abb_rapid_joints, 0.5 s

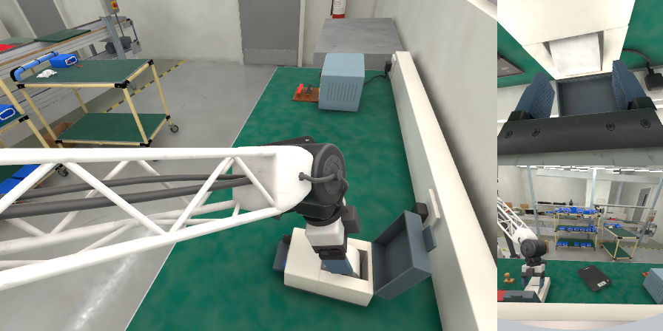R joints -56 -5 67 55 -27 51 71, 582 720 100, 42 -1 -91, 1 100 0, 74. Camera 530 418 550, -27 71 -65, 95 30 -8
MoveAbsJ [-56.2,-4.7,67.3,55.4,-26.6,51.2,71.4], vmax, fine, tool0;
g_MoveTo 74.0;

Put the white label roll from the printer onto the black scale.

MoveAbsJ [-55.6,-3.9,68.7,53.9,-26.8,50.2,71.4], vmax, fine, tool0;
